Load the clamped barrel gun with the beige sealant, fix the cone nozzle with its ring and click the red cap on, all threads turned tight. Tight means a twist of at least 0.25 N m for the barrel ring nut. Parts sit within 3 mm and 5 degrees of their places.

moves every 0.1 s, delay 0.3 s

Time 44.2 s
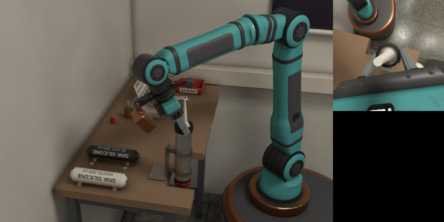C529 R512679540545589506516499401057

R501499499501572499500
R501499499500572499500
R500499500500572500500
R500499500500571500500
R500499500500569500500
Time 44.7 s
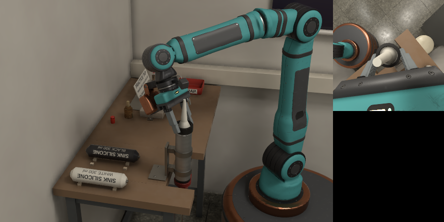C529 R511680539532589468430499429057

R500499500500566500500
R500499500500562500500
R500499500500555500500
R501498500500546501500
R501498500500534501500
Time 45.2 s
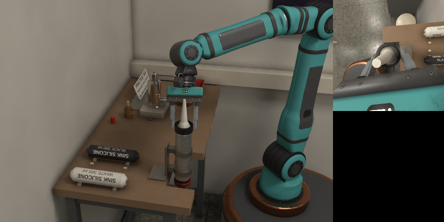C529 R511680539498589455400500505057

hold
hold
R501498500500503501500
hold
hold
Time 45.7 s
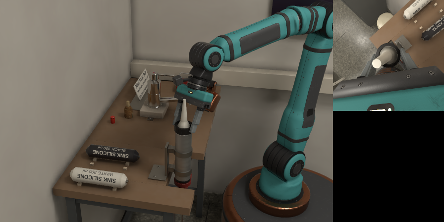C529 R511680539470589466425500566057

hold
R501498500500490501515
R501498500500479501500
R501499500500464500500
R502500500500454500500
